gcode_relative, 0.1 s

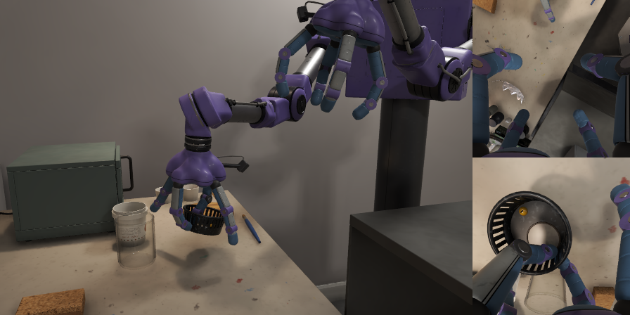R 751 -304 92, 2 -11 -99, 100 0 2, 0, tips 0 0 172, 116 0 177, 0 16 175, -123 0 175. L 732 -2 390, 16 -24 -96, -87 -50 -2, 122, tips 0 71 179, 70 0 179, 0 -70 179, -70 0 179. Camera 1424 272 440, -81 -54 -21, -56 83 -1

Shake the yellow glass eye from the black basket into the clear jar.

T1 G91 G1 X14.2 Y-5.4 Z17.1 A0.8 B-4.5 C-1.4 S0.0
T2 G91 G1 X0.0 Y0.0 Z0.0 A0.0 B0.0 C0.0 S121.8
